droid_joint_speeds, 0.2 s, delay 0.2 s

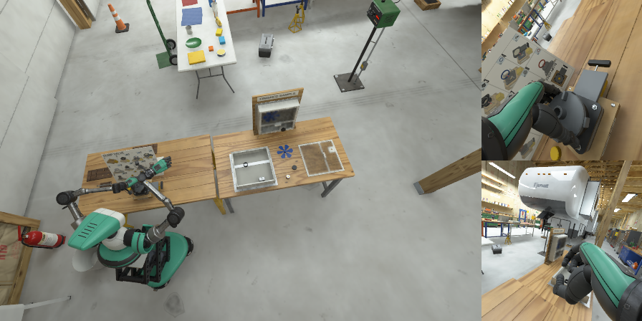R joints 143 53 -88 99 44 -99 90, 597 -323 423, 66 -18 -73, 38 -76 53, 8, tips 18 31 106, 18 64 108, 6 44 74, -9 41 66, -21 39 60. L joints 141 37 -108 119 84 -65 65, 487 25 116, -1 5 -100, -94 33 3, 95, tips 17 12 123, 21 -98 126, 4 -98 126, -12 -94 122, -28 -96 106. Torso joints 153. Base. Camera -25 -989 1757, 44 10 -89, 10 -99 -7

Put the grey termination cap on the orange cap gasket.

[0.00, 0.00, 0.00, 0.00, 0.00, 0.00, 0.00, 0.91, 0.000, 0.000, 0.000, 0.000, 0.000, 0.000, 0.000, 0.000, 0.000, 0.000, 0.000, 0.000, 0.000, 0.000, 0.000, -0.02, 0.04, 0.01, 0.01, 0.03, 0.04, -0.09, 0.17, 0.000, 0.000, 0.000, 0.000, 0.000, 0.000, 0.000, 0.000, 0.000, 0.000, 0.000, 0.000, 0.000, 0.000, 0.000, 0.000, 0.000, 0.000, 0.00]
